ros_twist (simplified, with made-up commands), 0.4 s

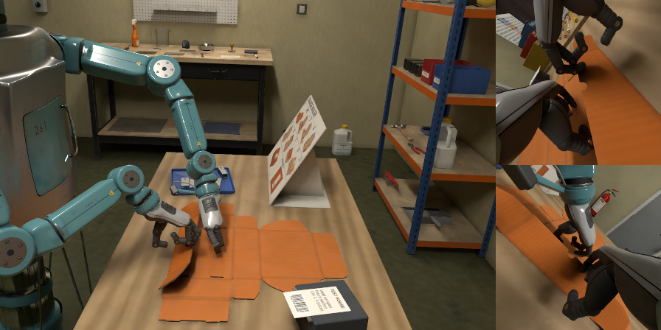R 423 -36 34, 3 0 -100, 99 10 3, 25, tips 16 18 106, 17 73 107, 6 43 74. L 514 27 0, 18 1 -98, -28 96 -4, 26, tips 16 -18 106, 16 -75 107, 6 -44 74. Base. Camera 596 -995 657, 0 93 -38, 100 2 4

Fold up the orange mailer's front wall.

right_twist: {linear: {x: -0.006, y: -0.012, z: 0.003}, angular: {x: 0.02, y: -0.16, z: 0.01}}
right_gripper: {position: 0.027}
right_thumb: {thumb_x: 0.000, thumb_y: 0.000, thumb_z: 0.000}
right_index: {index_x: 0.000, index_y: 0.000, index_z: 0.000}
right_middle: {middle_x: 0.000, middle_y: 0.000, middle_z: 0.000}
left_twist: {linear: {x: 0.000, y: 0.000, z: 0.000}, angular: {x: 0.00, y: 0.00, z: 0.00}}
left_gripper: {position: 0.029}
left_thumb: {thumb_x: 0.000, thumb_y: 0.000, thumb_z: 0.000}
left_index: {index_x: 0.000, index_y: 0.000, index_z: 0.000}
left_middle: {middle_x: 0.000, middle_y: 0.000, middle_z: 0.000}
cmd_vel: {linear: {x: 0.000, y: 0.000}, angular: {z: 0.000}}
